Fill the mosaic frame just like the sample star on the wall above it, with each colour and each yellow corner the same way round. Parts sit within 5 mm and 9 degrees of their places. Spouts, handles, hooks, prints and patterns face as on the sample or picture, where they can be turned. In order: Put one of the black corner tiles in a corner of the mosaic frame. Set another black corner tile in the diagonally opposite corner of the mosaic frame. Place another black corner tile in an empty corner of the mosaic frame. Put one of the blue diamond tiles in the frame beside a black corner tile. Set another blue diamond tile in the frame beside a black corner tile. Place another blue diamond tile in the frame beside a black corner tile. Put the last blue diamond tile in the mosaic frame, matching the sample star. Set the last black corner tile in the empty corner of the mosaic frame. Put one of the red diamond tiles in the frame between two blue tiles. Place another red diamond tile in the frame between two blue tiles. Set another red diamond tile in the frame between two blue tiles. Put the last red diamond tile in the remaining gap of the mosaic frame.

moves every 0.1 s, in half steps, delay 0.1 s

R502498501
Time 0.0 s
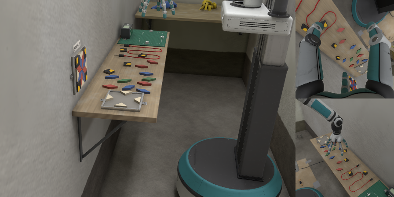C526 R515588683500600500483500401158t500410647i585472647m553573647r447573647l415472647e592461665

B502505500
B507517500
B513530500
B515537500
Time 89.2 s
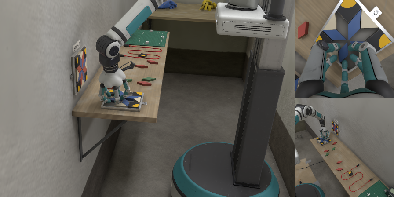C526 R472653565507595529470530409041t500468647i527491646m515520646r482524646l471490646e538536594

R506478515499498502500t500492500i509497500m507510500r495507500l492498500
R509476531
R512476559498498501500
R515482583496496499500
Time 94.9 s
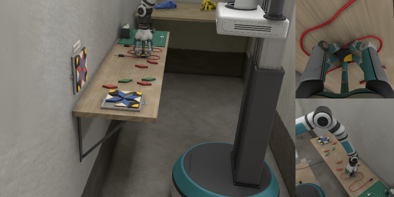C526 R501657721500600500500500400045t500470648i530490647m518524647r482525648l472491647e546508690

Rt500508499i500500499l505502500
Rt500508499l505502500
Rt500504498i498501499m497497498r502496498l502501499
Rt500507497i492502498m493492497r506490497l507502497
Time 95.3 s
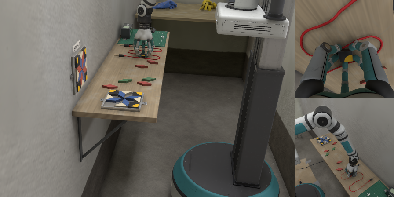C526 R501657721500600500500500400045t500473648i529491646m519526647r481528648l476492647e546508690

Rt500508496r506489496
Ri493502498
Rm494493497
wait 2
R502498499
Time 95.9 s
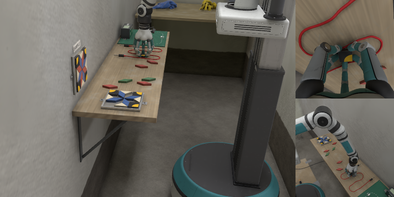C526 R501657721500600500500500400042t500474647i526491646m518524647r482526647l476491647e546508690

R502494499
R502488499
R502484499
R502482499t500505498i496502499m495494497r505492497
R502482499t500504498i497502499r505493497l505503498
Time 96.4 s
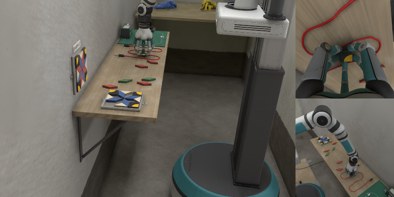C526 R501655721500600500500500400041t500476647i525490646m518524647r482526647l476491647e546506689

R502484499
R502488499t500505498r505492497
Ri496503498m494493497r506492497l506503497
hold
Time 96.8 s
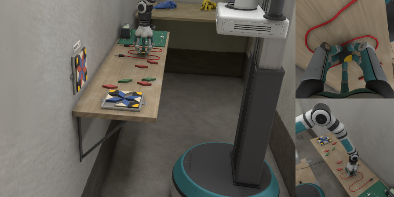C526 R501652721500600500500500400041t500476647i525490646m518524647r481526647l476491647e547504689

hold
R500492500r506491496
R501486498
R501482487500502500500
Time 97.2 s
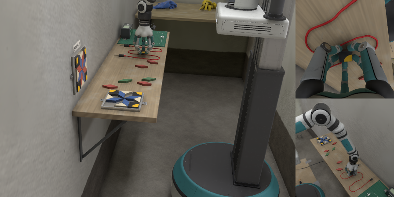C526 R501652721500600500500500400041t500476647i525490646m518524647r482526648l476491647e547504689

R496480472500506500500
R489482447502510499500
R487486423501516498500
R481490401501520498500
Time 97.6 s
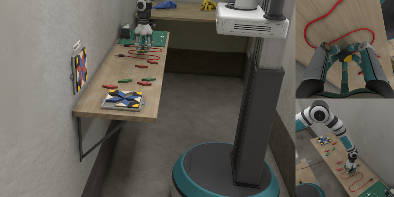C526 R500648715500600500496500400041t500476647i525490646m518524647r482526648l476491647e547500685

R482494389501522498500
R480496383501522498500
R480498383501524498500
R479498386501524498500
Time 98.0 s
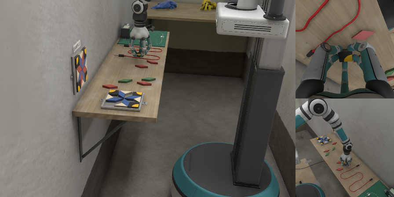C526 R495647692502600502480502402041t500476647i525490646m518524647r482526648l476491647e542497671

R479498386501524498500
R481498385501524498500
R481498385501524498500
R479498387501522498500
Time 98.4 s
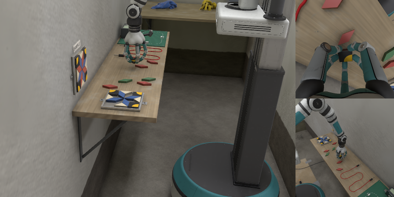C526 R490647667505600503463505407041t500476647i525490646m518524647r482526648l476491647e538497656

R479498387501522498500
R481498387501524498500
R479496386502524499500
R479496386502524499500
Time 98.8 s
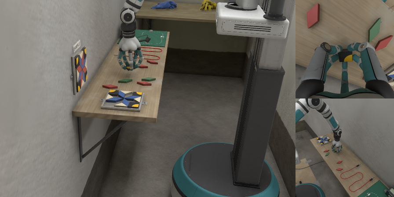C526 R485647642508600504448508415041t500476647i525490646m518524647r482526648l476491647e536499641

R479498387501522498500
R479498387501522498500
R479498387502524499500
R481498387502524499500
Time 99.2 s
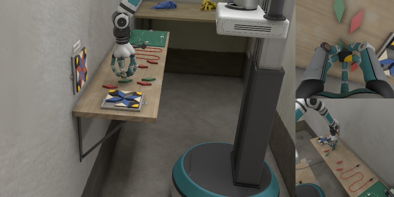C526 R480647616510599505434510426041t500476647i525490646m518524647r482526648l476491647e535504627

R481498387502522499500
R479498387502522499500
R479498387502524499500
R479498387504524499500
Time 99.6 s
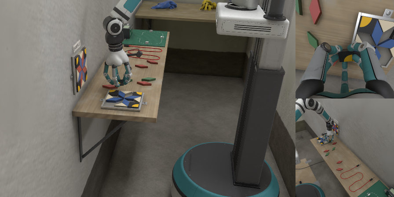C526 R475647591512599506422513439041t500476647i525490646m518524647r482526648l476491647e535512614

R479500387504522499500
R482504397502520499500
R485508415502518499500
R490510441502512499500
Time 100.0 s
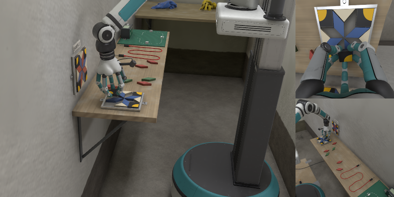C526 R470648567514599507413516453041t500476647i525490646m518524647r482526648l476491647e535527603

R494508464500506500500
R500504484
R501502498499502502500
hold
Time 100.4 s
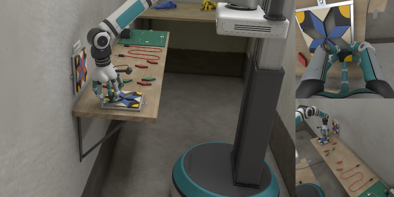C526 R468650558515599507410517459041t500476647i525490646m518524647r482526648l476491647e535537599

hold
hold
hold
R503498503
R504496505
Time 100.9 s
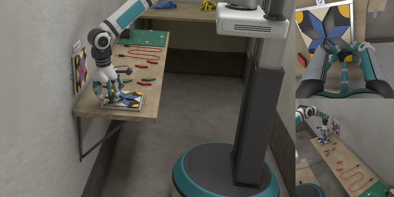C526 R468650558514599507410516459041t500476647i525490646m518524647r482526648l476491647e535537599

hold
hold
hold
R501500502500498500500
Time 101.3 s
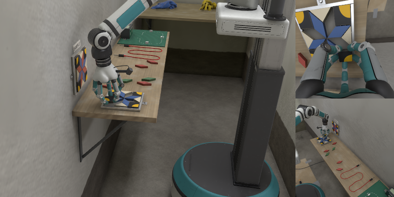C526 R468650558514599507410516459041t500476647i525490646m518524647r482526648l476491647e535536599

R501502502
R502504501i496502499
R502504501
R502504501
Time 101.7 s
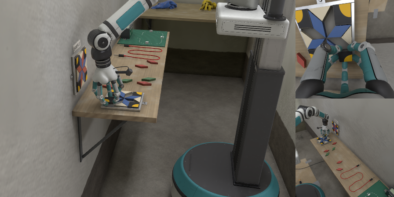C526 R468651558514599507411516458041t500476647i525490646m518524647r482526648l476491647e535538599

R502504501
hold
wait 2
Rt500503499i498501499m497496498r503496498l503502499
Rt500500499i499500500m500499500r500499500l501500500
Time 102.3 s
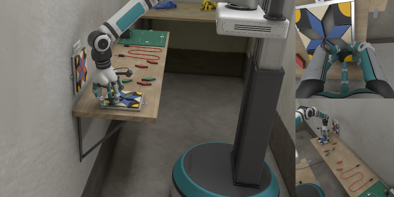C526 R468652558514599507410516458041t500476647i525490646m518524647r482525647l476491647e535539599

Rt500499500i501500500m500501500r500501500l499500500
Rm500501500r500501500
Rt500499500i502500500m500501500r499501500l499500500
Rt500499500m501501500r499501500l499500500
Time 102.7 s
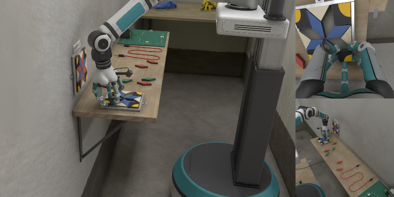C526 R468652558514599507410516458043t500474647i526489647m519525648r481526648l475490647e535539599

Rt500495500i505499500m503505500r497504500l495499500
Rt500491500i507499500m504507500r495507500l492498500
Rt500493500m503506499r495507499l493499500
Ri503501500m502505499
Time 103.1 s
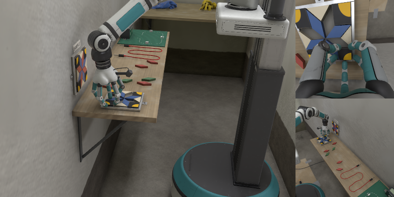C526 R468652558514599507410516458051t500469647i530489647m521527647r479529647l471490647e535539599

Ri501501500m501502499r500499499
Rm499499500r502497500
Rm498497500r503496500
Rr503496500
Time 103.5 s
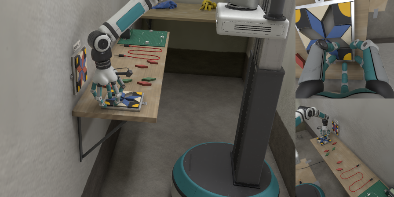C526 R468653558514599507410516458059t500465647i533489647m522531646r477532646l467489647e535539599

hold
hold
R503492503t500504500i497501500m499498500r501499500l504501500
R504484505t500506500i495502500m498497500r503497500l505502500
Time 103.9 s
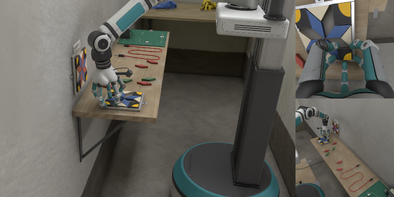C526 R468653558514599507410516458053t500465647i533489647m521529646r479528646l467489647e535539599

R502478514499502502500m498497500
R499476527499504502500m498497500r503497500
R498480552499506504500t500502499i497501499r501498499l504501498
R496484576498508507500t500500499i499500500m499498500r501498500l501500500
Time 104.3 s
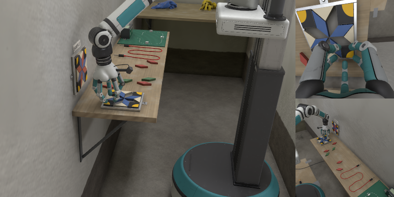C526 R468649561513599506410515460045t500471647i529491647m519526646r482525646l472491647e535533600

R493488595496512509500t500499500
R492492606496514509500
R493498610496514509500
R492502608496514509500
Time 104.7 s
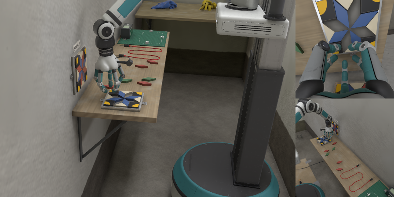C526 R466647580508600503406508467042t500471646i528491647m518524646r483524646l472491647e534519610

R494508599498512509500
R495512586498510507500
R498516561497508505500
R497514536499504504500
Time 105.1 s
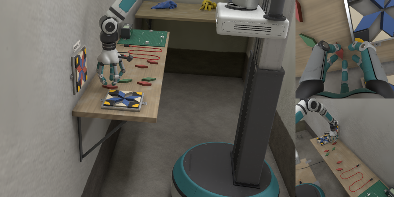C526 R464649601502600500403502476042t500471647i528491647m518524646r483524646l472491647e532513621

R500510516501502502500
R502506506
hold
hold
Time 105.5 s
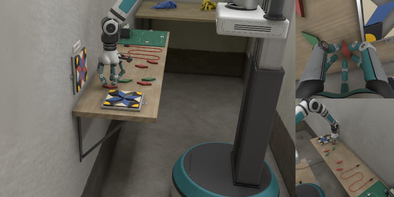C526 R464652606500600500402500478042t500471647i528491647m518524646r483524646l472491647e531514623

hold
R502504501
R503512503
R503516503
R502514501
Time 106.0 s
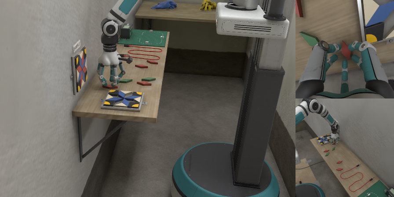C526 R464653606500600500402500478042t500471647i528491647m518524646r483524646l472491647e531515623

R502510499
R502506499
R502502501
hold
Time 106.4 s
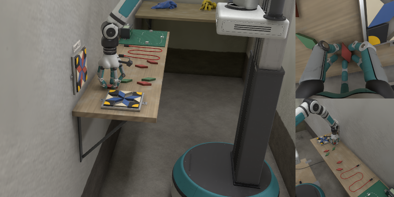C526 R464656606500600500402500478042t500471647i528491647m518524646r483524646l472491647e530517623

hold
Rt500504500i497501500m498498500r502498500l504501500
Rt500505500i495502500m498497500r502497500l505502500
Rt500505500m497497500r502496500l506502500
Rt500505500i495502500m498497500r502496500l506502499
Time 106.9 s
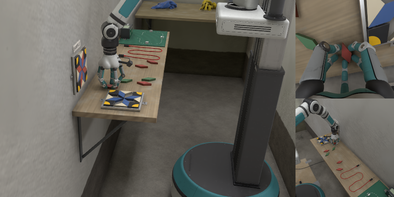C526 R464657606500600500402500478038t500474647i526492647m516523646r484522646l475492647e530517623

Rt500501500i499500500m500501500r500501500l506502500
Rm501500500r500501500l505502500
Rt500499499i500499499l505502500
Rl506502500
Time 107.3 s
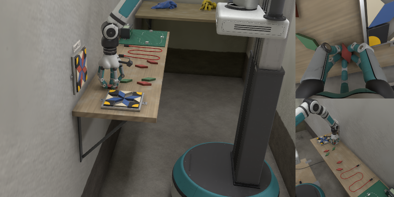C526 R464656606500600500402500478036t500475647i525492647m516522647r484521647l481494647e530517623

Rl506502500
Rt500502499i497501499m498498499r502498499l502501498
Rt500505498i492502497m495494497r505494497l506502495
hold
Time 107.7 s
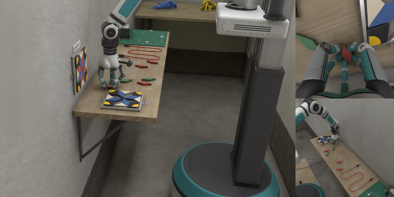C526 R464657606500600500402500478036t500475646i525492647m517522647r484521647l485495648e530517623

Rr503496498l506502497
Rr502498499
Rr503499499l505502498
hold
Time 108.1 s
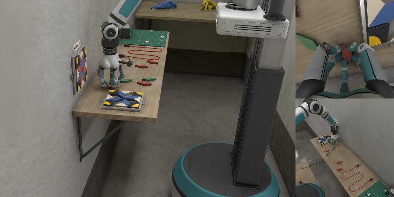C526 R464657606500600500402500478032t500477646i524493646m516522646r485518645l486495646e530517623

hold
R501488502
R502476499
R506466492500502500500
R509462479500508500500
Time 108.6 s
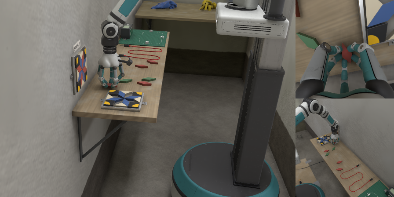C526 R464655606500600500402500478032t500477646i524493646m516522646r486518645l486495646e530516623

R516466460500518500500
R523474440500526500500
R530484421500532500500
R532492414500536500500
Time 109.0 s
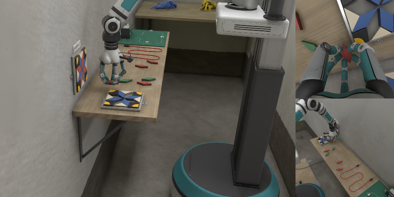C526 R467648597500600500401500490032t500477646i524493646m516522646r486518646l486495646e533511619

R531502419500534500500
R526508430500530500500r504500499l504501498
R520510451500522500500
R513510472500512500500
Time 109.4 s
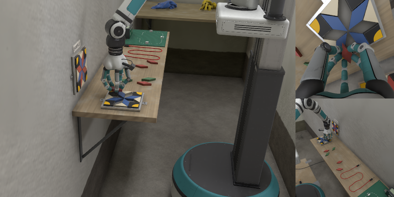C526 R473648580500600501401500515032t500477646i524493646m516522646r486518646l486495646e537512609

R508508490
R501502498498502501500
hold
hold
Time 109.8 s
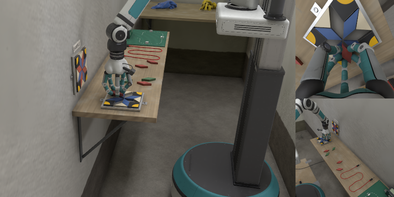C526 R474650576500600501402500521033t500477646i524493646m517522646r486519646l486495646e537514607

hold
R502498501
R502500501
R502502501
R502504499
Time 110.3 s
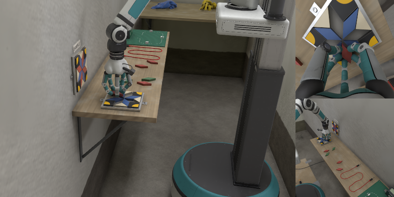C526 R474651576500600500402500521033t500477646i524493646m517522646r486519646l486495646e537514607

R502504501
R502502501
Ri492501497m496494497l503502498
hold
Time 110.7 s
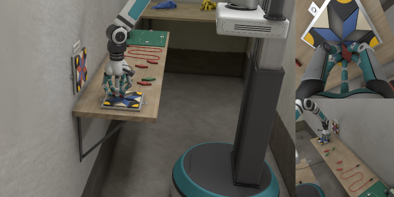C526 R474652576500600500402500521033t500477646i524493646m517522646r486519646l486495646e537515607

hold
Rt500498500i501500500m501501500r499501500l499499500
hold
Ri501500500m500502500l499499500
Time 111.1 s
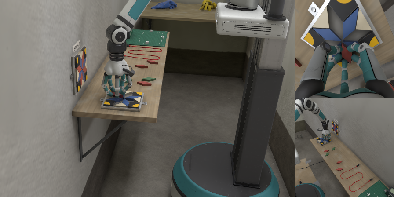C526 R474652576500600500402500521034t500476646i525492647m518522647r485519646l485495646e537515607

Rt500498500i501500500m500502500r499501500l499500500
R502498501t500498500i501499500r499501500
Rt500498500r500502500l498500500
Rt500498500i501499500m501501500r500502500
Rt500498500m501501500
